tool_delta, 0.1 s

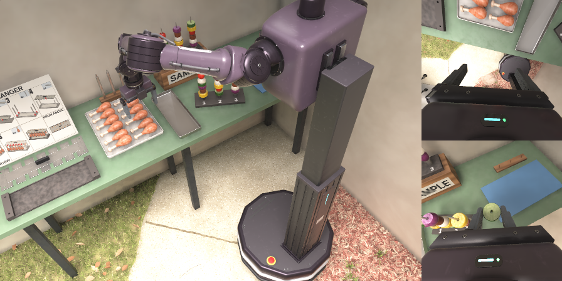R 146 1032 1363, -10 71 70, 99 0 14, 39. L -330 952 1001, 0 100 0, 78 0 63, 110. Base. Camera 1245, -5 76 65, 100 7 0

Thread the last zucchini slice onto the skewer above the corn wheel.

R498447471507501492491 L500499500 B500500500
